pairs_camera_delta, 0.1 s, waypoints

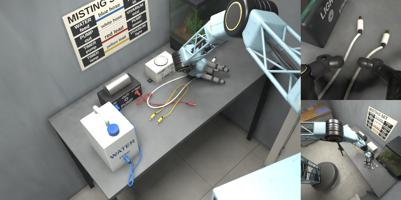R 269 -159 1513, 47 4 88, 83 33 -45, 25, tips 0 -25 158, 30 123 158, 0 23 160, -30 125 156. Camera 1106, -8 -63 -78

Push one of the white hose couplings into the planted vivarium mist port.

position x=+24 y=+17 z=-20 rotation rx=+0.6 ry=+4.1 rz=+5.1 grip=-1 thumb thumb_x=+0 thumb_y=+0 thumb_z=+0 index index_x=+0 index_y=+2 index_z=-1 middle middle_x=+0 middle_y=+1 middle_z=+0 ring ring_x=+0 ring_y=-1 ring_z=+1
